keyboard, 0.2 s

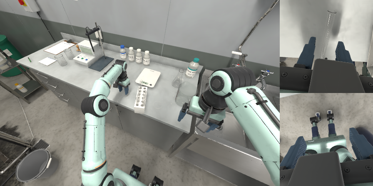R 213 399 184, 0 100 0, 91 0 -42, 94. L -123 609 533, -3 100 -4, 85 0 -52, 45. Camera 656, 0 76 65, 100 0 0

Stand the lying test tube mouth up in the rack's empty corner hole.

L> d6 f9 w11
